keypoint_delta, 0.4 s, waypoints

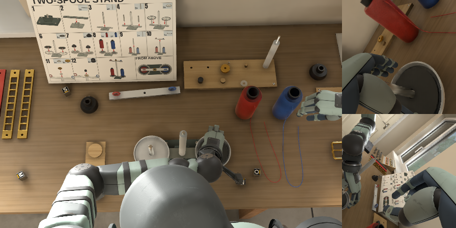R 306 863 312, -42 90 7, -89 -43 17, 7, tips 13 25 104, 13 53 106, 6 36 62, -9 33 55. L 117 1112 300, 1 100 2, -24 2 -97, 81, tips 13 13 101, 17 -92 102, 3 -92 104, -10 -93 100. Base. Camera 1935, -1 94 35, 100 1 0

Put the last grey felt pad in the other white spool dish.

R500500500504502500496498501t500500500i500500500m500501499r500500500 L500445497501499504498499496t500503499i501497499m500497499r500497499 B500500500
